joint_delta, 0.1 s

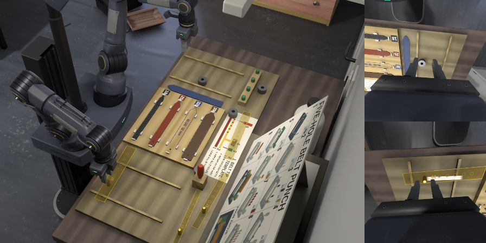R joints -2 2 -14 97 -20 77 -11, 372 -363 89, 0 0 -100, -4 100 0, 29. L joints -29 3 -26 82 -18 96 1, 385 300 195, 0 -1 -100, 0 100 -1, 37. Torso joints 583. Base. Camera 1013 -1100 1524, -27 58 -77, 91 42 1

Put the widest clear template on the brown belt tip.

R503506498508501486499500 B500500500
